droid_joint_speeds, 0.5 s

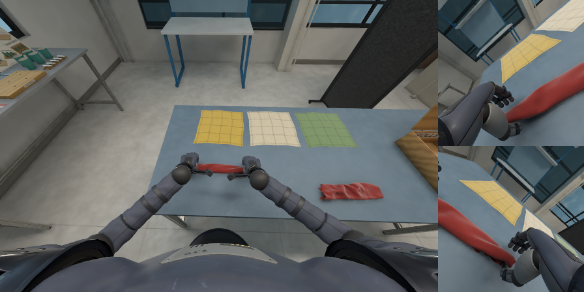R joints 8 31 -48 109 -12 -64 60, 464 -135 37, 15 0 -99, 99 -2 15, 47, tips 15 16 124, 21 78 126, 4 78 125, -13 78 122, -28 80 109. L joints 6 24 -40 106 -11 -61 49, 483 122 37, 15 0 -99, -99 2 -15, 47, tips 15 -16 124, 21 -78 125, 4 -78 125, -12 -78 122, -28 -80 110. Torso joints 834. Base. Head 0 54. Camera 123 0 715, 58 0 -81, 0 -100 0

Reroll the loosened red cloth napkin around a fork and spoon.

[0.05, 0.13, 0.10, 0.25, 0.28, -0.23, -0.13, 0.42, 0.000, -0.007, 0.000, 0.000, 0.006, 0.000, 0.000, 0.006, 0.000, 0.000, 0.007, 0.000, 0.000, 0.007, 0.001, 0.06, 0.13, 0.06, 0.26, 0.25, -0.28, -0.09, 0.44, 0.000, 0.007, 0.000, 0.000, -0.007, 0.000, 0.000, -0.006, 0.000, 0.000, -0.008, 0.000, 0.000, -0.008, -0.002, -0.001, 0.000, 0.000, 0.000, 0.00, 0.00]
